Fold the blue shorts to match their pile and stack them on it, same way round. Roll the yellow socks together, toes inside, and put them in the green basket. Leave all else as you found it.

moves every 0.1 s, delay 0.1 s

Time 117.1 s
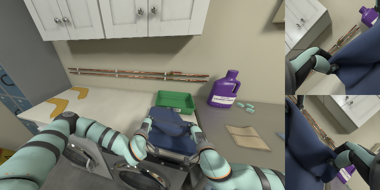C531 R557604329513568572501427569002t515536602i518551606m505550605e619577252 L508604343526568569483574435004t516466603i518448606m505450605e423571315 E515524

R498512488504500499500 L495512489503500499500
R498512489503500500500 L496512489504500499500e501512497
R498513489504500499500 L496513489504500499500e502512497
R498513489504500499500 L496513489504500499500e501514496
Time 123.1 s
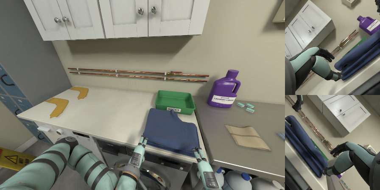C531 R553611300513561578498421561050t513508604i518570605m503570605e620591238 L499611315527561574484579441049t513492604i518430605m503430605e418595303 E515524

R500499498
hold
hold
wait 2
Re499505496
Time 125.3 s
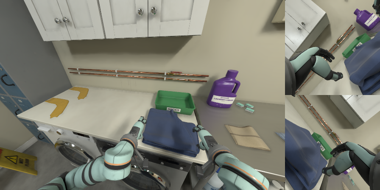C531 R560597321508586550501449586048t513509604i518569605m504570605e576626239 L497592330517578560470562428048t513491604i518431605m503431605e423616286 E515524

R503484540489496501500e513468552 L487479526494505512500
R500484538489496501500 L485480526494505512500
R497485536489496501500 L484482527494504512500
R493486530489496501500e498468536 L484484528494504512500
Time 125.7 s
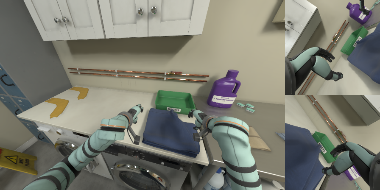C531 R560590338505594534496466594048t513509604i518569605m504570605e578611261 L490583343505586551454548425048t513491604i518431605m503431605e422605298 E515524

R491487522490496501500e504468530 L484486528494505512500
R487487513492495499500e502473523 L484488527496505512500
R483487507495494496500 L484489527499505512500
R478487505497493494500t500501500 L483490527501506512500t500499500
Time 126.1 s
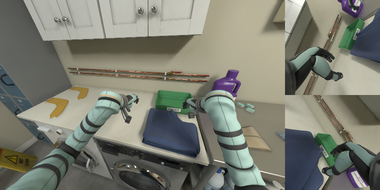C531 R556584347504598521489480597048t513509604i518569605m504570605e578599272 L482577356492589545441532426048t513491604i518431605m503431605e419593304 E515524

R474487505497492494500e491480516 L483492527502507511500
R470488505497492494500e495475516 L482493528502506511500
R466488506497493494500i500499500m500499500e495473516 L481493529501506512500
R462488506497493494500e492470517 L480494529501506512500
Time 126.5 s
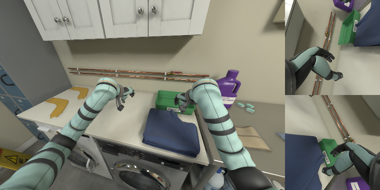C531 R544579350511598516476487596048t513509604i518569605m504570605e574588279 L474574369481586547429521433048t513491604i518431605m503431605e416586307 E515524

R459489506497492495500e489468516 L480494528502507511500
R459489505497492495500e489465515 L481495527502506511500
R459490504498493495500e487464513 L481497525502505510500
R463492503498494496500e487466510 L483497522502505509500
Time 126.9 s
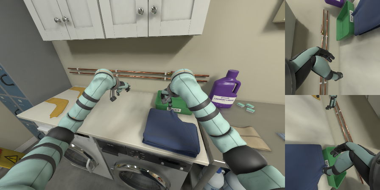C531 R526574353519597513465495593047t513509604i518569605m504569605e569573286 L465571382471581551420509441047t513491604i518431605m503431605e415580309 E515524

R468492502498495497500e488468508 L486498518501504508500
R474494501499496498500e490473506 L489499514501503506500
R480496500499497499500e492479503 L492500511501503504500
R489498499e496488501 L496499505501502503500
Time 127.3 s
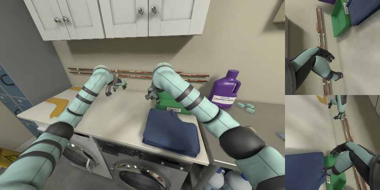C531 R513571354523597511458499591047t513509604i518569605m504569605e564560288 L459571390466577554416501446047t513491604i518431605m503431605e416577310 E515524

R497499499500499500500 L499499500
hold
hold
hold
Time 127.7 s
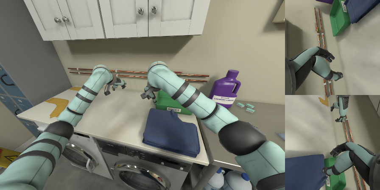C531 R511571354524597511457500590047t513509604i518569605m504569605e564559289 L458571392465576554415499447047t513491604i518431605m503431605e416577310 E515524

hold
Le497496500
L502499499e486483499
Le478470497
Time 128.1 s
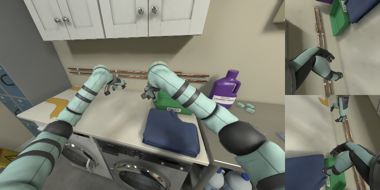C531 R511570354523597511457500590047t513509604i518569605m504569605e564559288 L458570392465576554415499447047t513490604i518431605m503431605e413573310 E515524

R500500498 Le477465495
Le480464494
L500500498e485465494
Le489466494
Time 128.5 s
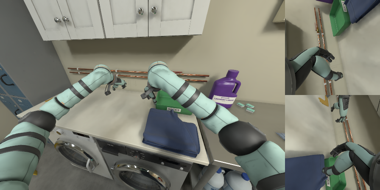C531 R511571354523597511457500590047t513509604i518569605m504569605e564560289 L458571392465576554416499446047t513490604i518431605m503431605e404558308 E515524

Le493467495
Le496468495
Le498471495
L501500498e501471496
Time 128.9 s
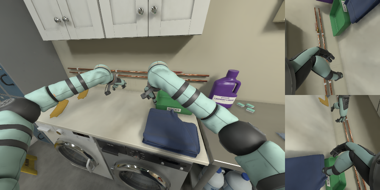C531 R511570354524597511457500590047t513509604i518569605m504569605e564559288 L458570392465576555416500446047t513490604i518431605m503431605e402543305 E515524

Re501500499 Le503472496
Le503481497
hold
hold
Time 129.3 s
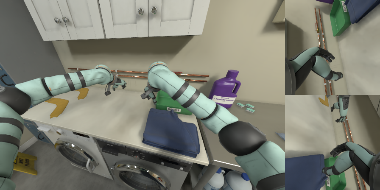C531 R511571354523597511457500590047t513509604i518569605m504569605e564559289 L458571392465576554416500446047t513490604i518431605m503431605e402536304 E515524

hold
hold
hold
Re507487500
Re514474499
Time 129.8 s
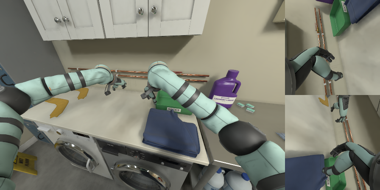C531 R511571354523597511457500590047t513509604i518569605m504569605e565557289 L458571392465576554416500446047t513490604i518431605m503431605e403536304 E515524

Re514469498
Re511468497
Re507468496
Re505473495
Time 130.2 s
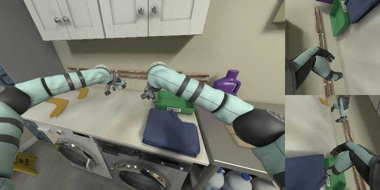C531 R511571354524596511457500590047t513509604i518569605m504569605e570543287 L458571391465576554416499446047t513490604i518431605m503431605e402536304 E515524

hold
R501500499
hold
hold
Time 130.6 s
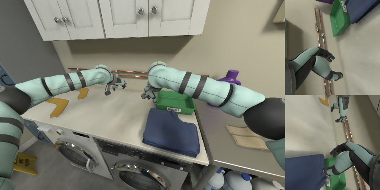C531 R511571354523597511457500590047t513509604i518569605m504569605e571540286 L458571392465576554416499446047t513490604i518431605m503431605e403536304 E515524

hold
B500501500
B500505500
B501510499
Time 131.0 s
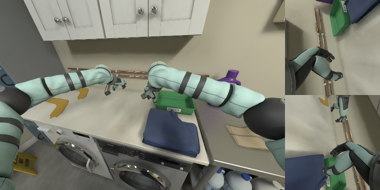C531 R510571354523597511457500590047t513509604i518569605m504569605e570540287 L458571392465576554416499446047t513490604i518431605m503431605e402536304 E515524

B502516498
B502521498
B502526498
B502531497
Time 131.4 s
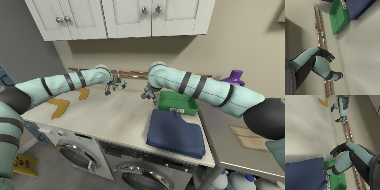C531 R511571354523597511457500590047t513509604i518569605m504569605e570540287 L458571392465576554416499446047t513490604i518431605m503431605e402536304 E515524

B503536497
B504540497
B504545496
B504549496
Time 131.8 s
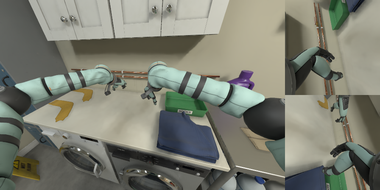C531 R511571354523597511457500590047t513509604i518569605m504569605e573540286 L458571392465576554416499446047t513490604i518431605m503431605e405536303 E515524

B505553495
B505556495
B505559495
B505562495
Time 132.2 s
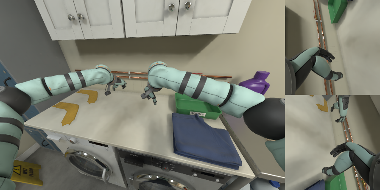C531 R511571354523597511457500590047t513509604i518569605m504569605e574540286 L458571392465576554416499446047t513490604i518431605m503431605e405536303 E515524

B506564494
L499500499 B506567494
B506569494
B506570494
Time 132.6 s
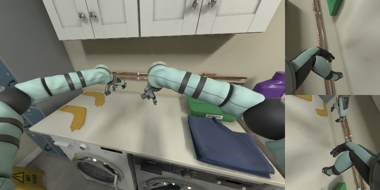C531 R511571354523597511457500590047t513509604i518569605m504569605e570540287 L458571392465576554416499446047t513490604i518431605m503431605e402536304 E515524

B506571494
B506571494
B507572494
B507572494
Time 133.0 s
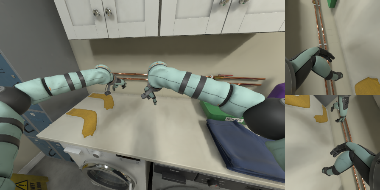C531 R511571354523597511457500590047t513509604i518569605m504569605e570540287 L458571392465576554416499446047t513490604i518431605m503431605e402536304 E515524

B506571494
B506570494
B506569494
B506567494
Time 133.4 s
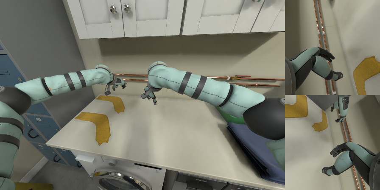C531 R511571354524597511457500590047t513509604i518569605m504569605e571540287 L458571392465576554416500446047t513490604i518431605m503431605e403536304 E515524

B506564494
B506562495
B505559495
B505556495
